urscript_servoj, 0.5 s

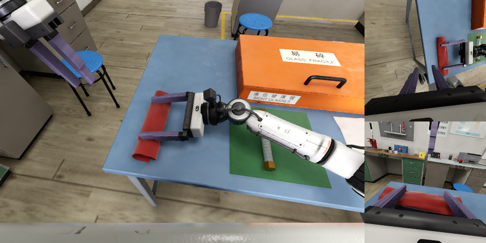R joints 42 31 -66 95 -68 29 -66, 457 98 37, 14 96 -25, 99 -14 -1, 127. L joints 97 56 -85 89 -68 92 26, 483 258 162, -5 -34 -94, -14 -93 34, 44. Torso joints 300. Base. Head 0 55. Camera 142 0 458, 57 0 -82, 0 -100 0
servoj([0.7305, 0.5467, -1.1545, 1.6546, -1.1812, 0.5116, -1.1479]) # right
rq_move(2) # right
servoj([1.6902, 0.9841, -1.4886, 1.5466, -1.1899, 1.6009, 0.4554]) # left
rq_move(168) # left
set_torso([0.300])
set_base([0.000, 0.000, 0.0000])
set_head([-0.0008, 0.9591])

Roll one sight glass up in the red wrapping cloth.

servoj([0.6717, 0.6522, -1.0863, 1.7088, -1.1154, 0.5705, -1.2216]) # right
servoj([1.6902, 0.9833, -1.4886, 1.5456, -1.1900, 1.6014, 0.4553]) # left
set_base([0.000, 0.000, 0.0001])
